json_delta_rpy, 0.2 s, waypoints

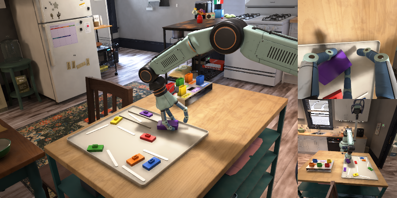R 556 59 31, -35 -22 -91, -84 50 21, 58, tips 0 -38 146, 31 18 146, -32 19 146. Base. Camera -38 828 574, 64 -65 -40, -73 -68 -6

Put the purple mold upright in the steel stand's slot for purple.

{"arm": {"position": {"x": 0.2, "y": 0.0, "z": 23.0}, "grip": 0.29, "thumb": {"thumb_x": 0.0, "thumb_y": 3.2, "thumb_z": -0.1}, "index": {"index_x": -1.2, "index_y": -0.6, "index_z": 0.1}, "middle": {"middle_x": 2.6, "middle_y": -2.7, "middle_z": -0.8}}, "base": {"forward": -0.1, "left": 0.1, "turn_left": 0.0}}
